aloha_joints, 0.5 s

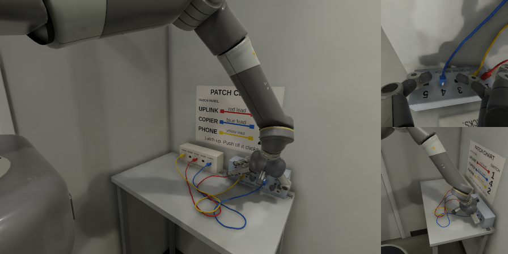R joints -3 63 -21 86 -89 -36 22, 772 -65 54, 42 19 -88, -8 98 18, 53, tips 0 -40 163, 30 123 159, 0 37 167, -30 123 159. Torso joints 913. Camera 126 -241 421, 75 62 -23, 64 -77 1
[-0.061, 1.095, -0.368, 1.504, -1.556, -0.631, 0.381, 0.35, 0.000, -0.040, 0.163, 0.030, 0.123, 0.159, 0.000, 0.037, 0.167, -0.030, 0.123, 0.159, 0.913]

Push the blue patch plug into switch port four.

[-0.143, 0.920, -0.393, 1.732, -1.535, -0.548, 0.301, 0.43, 0.000, -0.045, 0.170, 0.030, 0.125, 0.157, 0.000, 0.043, 0.172, -0.030, 0.125, 0.157, 0.913]
